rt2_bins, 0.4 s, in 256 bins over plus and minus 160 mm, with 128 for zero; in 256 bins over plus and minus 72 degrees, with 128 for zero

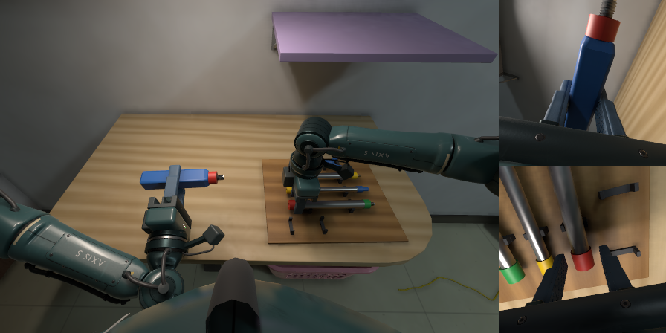R 449 -142 46, 1 1 -100, -100 3 -1, 42. L 429 127 179, 99 1 17, 17 -2 -99, 29. Base. Head -3 46. Camera 110 -4 528, 70 -4 -72, -5 -100 0

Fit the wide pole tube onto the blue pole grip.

0 128 128 111 128 128 128 158 128 128 128 128 128 128 255 128 128 128 128 128
